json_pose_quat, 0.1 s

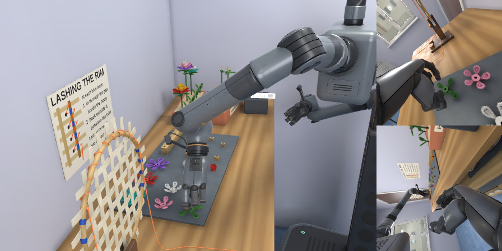R 217 -57 941, -34 83 44, 64 55 -53, 50, tips 17 13 124, 27 79 125, 6 80 125, -16 80 121. L 358 649 899, 0 0 -100, 40 -92 0, 15, tips 17 -24 108, 26 -68 109, 6 -44 74, -13 -40 66. Base. Camera -26 1328 1491, 45 -79 -41, -88 -47 -5
{"right": {"position": [0.217, -0.057, 0.941], "rotation": [0.817, -0.417, -0.326, -0.228], "gripper": 0.050, "thumb": [0.017, 0.013, 0.124], "index": [0.027, 0.079, 0.125], "middle": [0.006, 0.080, 0.125], "ring": [-0.016, 0.080, 0.121]}, "left": {"position": [0.358, 0.649, 0.899], "rotation": [0.000, 0.979, 0.206, -0.002], "gripper": 0.015, "thumb": [0.017, -0.024, 0.108], "index": [0.026, -0.068, 0.109], "middle": [0.006, -0.044, 0.074], "ring": [-0.013, -0.040, 0.066]}, "base": [0.000, 0.000, 0.000]}

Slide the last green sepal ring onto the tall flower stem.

{"right": {"middle": [0.006, 0.081, 0.125]}, "left": {"position": [0.357, 0.649, 0.887], "rotation": [0.000, 0.979, 0.201, -0.002], "ring": [-0.013, -0.040, 0.067]}}
